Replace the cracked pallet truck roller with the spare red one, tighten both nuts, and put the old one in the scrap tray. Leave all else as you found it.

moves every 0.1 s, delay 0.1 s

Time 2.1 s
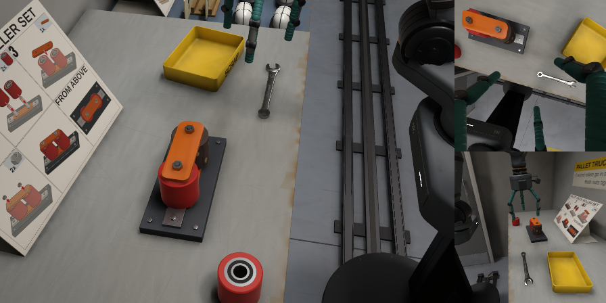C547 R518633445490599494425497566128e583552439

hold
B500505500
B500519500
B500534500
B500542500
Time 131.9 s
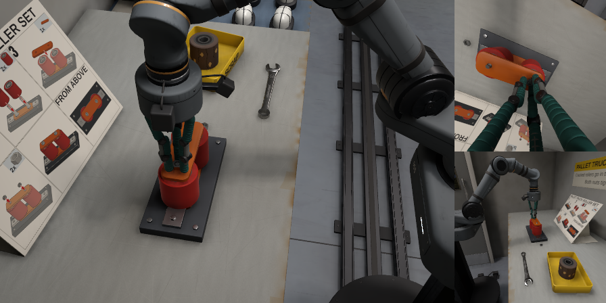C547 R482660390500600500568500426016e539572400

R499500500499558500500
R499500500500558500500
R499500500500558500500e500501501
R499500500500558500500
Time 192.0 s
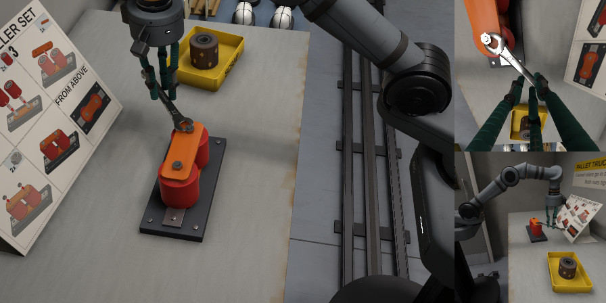C547 R472660439500600500413500450027e531585424

R504500496
hold
R500500500
hold
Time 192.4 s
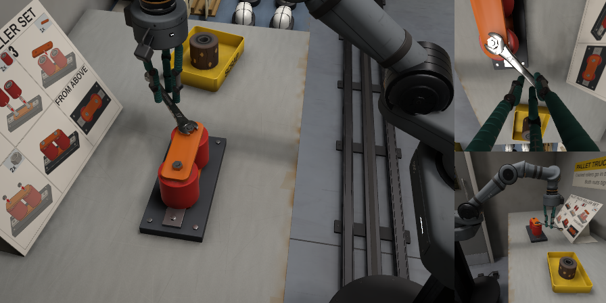C547 R474660437501600500413500450027e531584424

R502499501500502500500
R510499504500511500500
R519499507500522500500
R529499508500531500500
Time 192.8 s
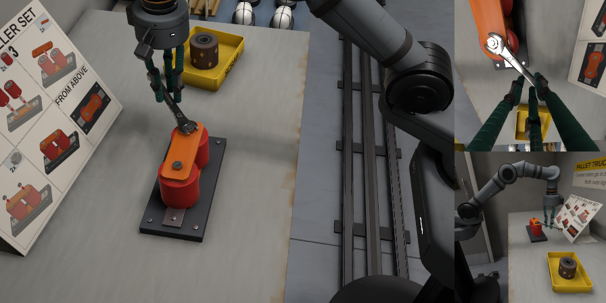C547 R476660439500600500408500460027e535581425

R534499505499536499500
R536500501499538498500
R537500496498538498500
R537500491498538498500e529485500
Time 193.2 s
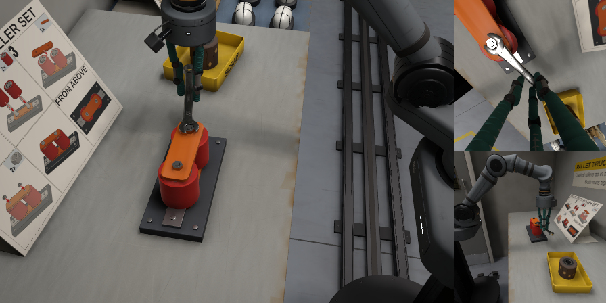C547 R489660440498600501400498509027e549572426

R536500486498539497500e526487497
R534500481498539497500e523487494
R532500476497539497500
R530500471497538497500
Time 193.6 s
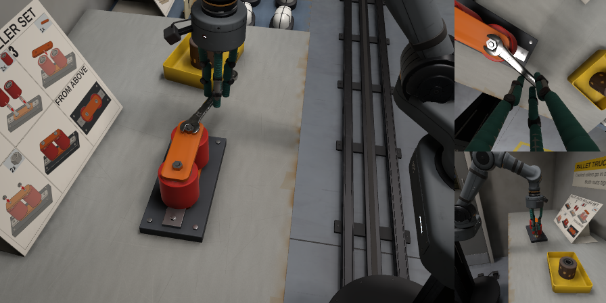C547 R503660434498600502424497565028e561565423

R527500467497538497500
R523500464496536497500
R519500463496534497500
R514500466496528498500
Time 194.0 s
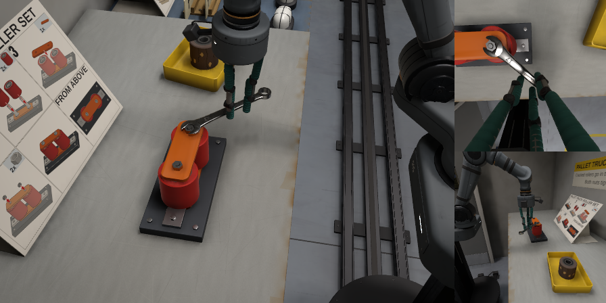C547 R511660425498600503463497593029e567561418

R510500469496522498500
R508500469496520497500
R506500468496519497500
R504500467496519498500
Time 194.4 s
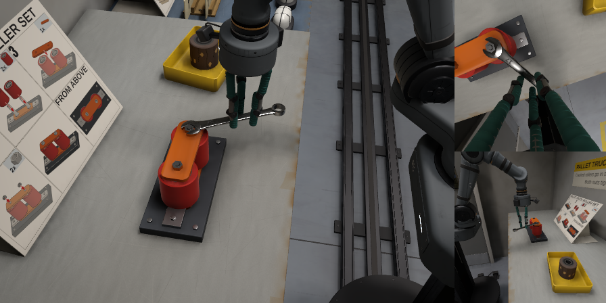C547 R512660419498600503486497599030e568560415

R502500467496518498500
R501500470495514498500
R500500473495510499500
R498500475495509499500e494498491
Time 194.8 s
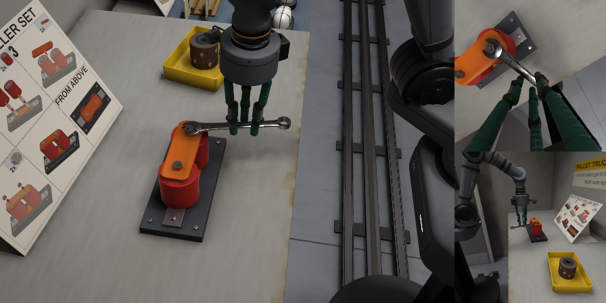C547 R513660414499600503505497600030e567560413

R498500474496509499500e493494482
R499500474e496495483
Re497498490
hold
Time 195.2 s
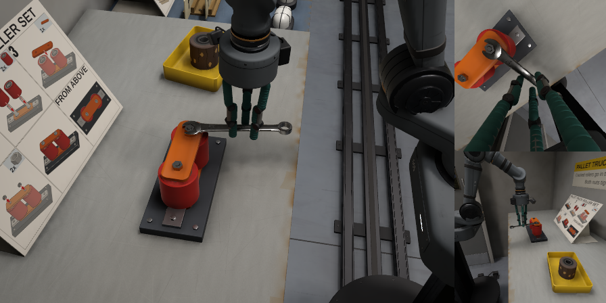C547 R513660413499600504513496599031e566558408

R499500478
hold
R500500485495497499500
R501500494495490499500
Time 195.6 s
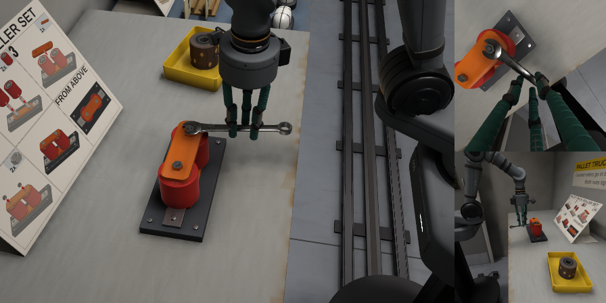C547 R513660413499600503512497599031e566558409

R502500500496488500500
R502500504498490500500
R505500505499495500500
R509500504
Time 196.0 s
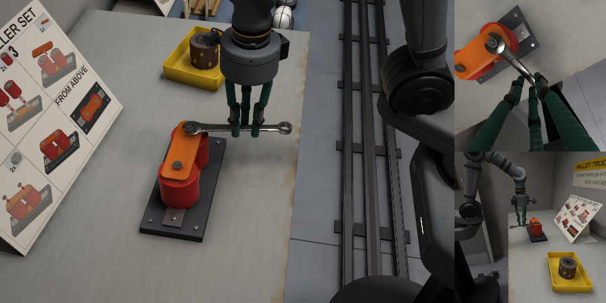C547 R514660414500600500495500600027e567558411

R511499504
R512499505
R509500504
hold
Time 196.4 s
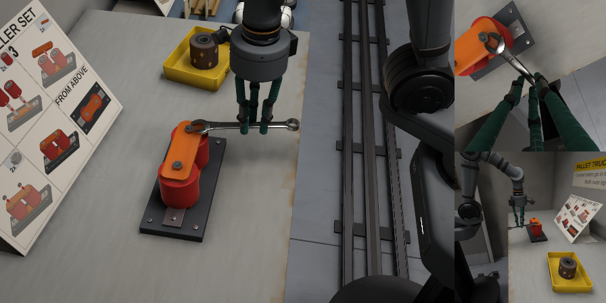C547 R519660416499600500495500600027e572557412

hold
hold
R500489500500497500500
R501479503500491500500
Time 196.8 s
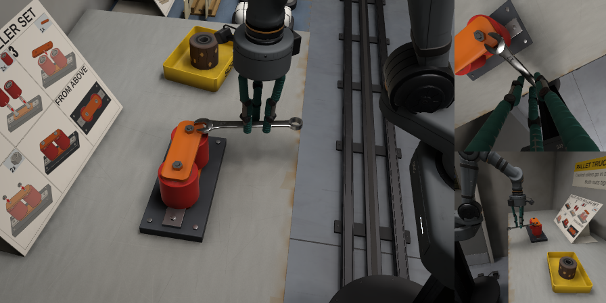C547 R519658416500600500493500600027e572557412

R503482512500473500500
R504492522500455500500
R504501528500448500500
R504506529500447500500
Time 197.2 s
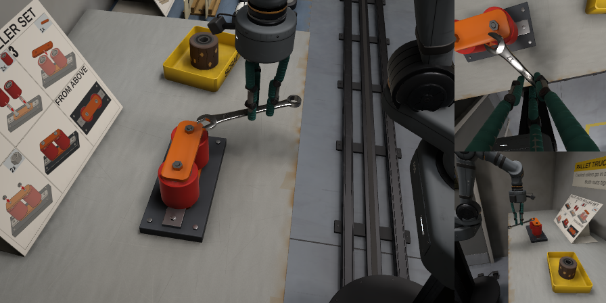C547 R520653423500600500447501585027e575558416

R504508528501447501500
R504509527501447501500
R504510527500446501500
R504511527500446501500
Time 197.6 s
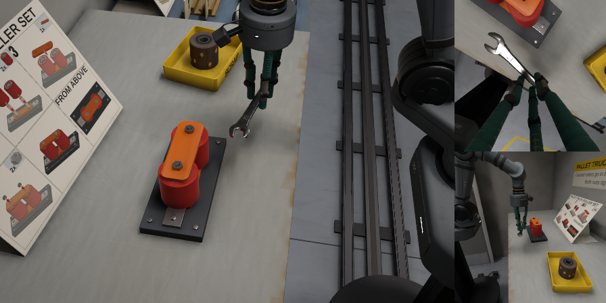C547 R522658435501600500402501519027e574559423

R504512527501446501500
R504512526501446500500
R504512526500447500500
R504513526500447501500
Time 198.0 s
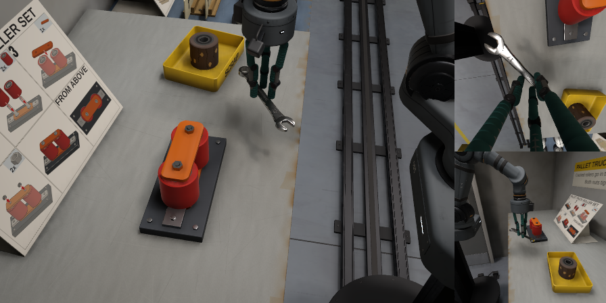C547 R524664449501600500426500433027e573562430

R504514526501446501500
R504514525501446500500
R504514524501446500500e498512518
R503515525500446500500
